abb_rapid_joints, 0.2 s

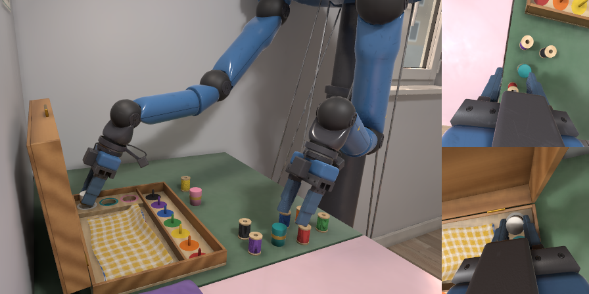R joints -20 42 44 -10 -62 23, 733 -17 43, 45 0 -89, -1 -100 -1, 32. L joints 26 -18 134 9 -96 -23, 365 314 83, 37 0 -93, 0 -100 0, 50. Torso joints 656. Base. Camera 814 795 410, -46 -84 -29, -88 47 5
T_ROB_R: MoveAbsJ [-19.7,42.5,44.3,-9.7,-61.8,22.8], vmax, fine, tool0;
T_ROB_R: g_MoveTo 31.6;
T_ROB_L: MoveAbsJ [25.7,-18.2,134.4,9.2,-96.0,-23.0], vmax, fine, tool0;
T_ROB_L: g_MoveTo 49.9;
Set_torso [655.7];
Set_base [0.0,0.0,0.0];

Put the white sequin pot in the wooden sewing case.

T_ROB_R: MoveAbsJ [-19.7,42.7,43.3,-9.8,-61.0,23.0], vmax, fine, tool0;
T_ROB_R: g_MoveTo 25.6;
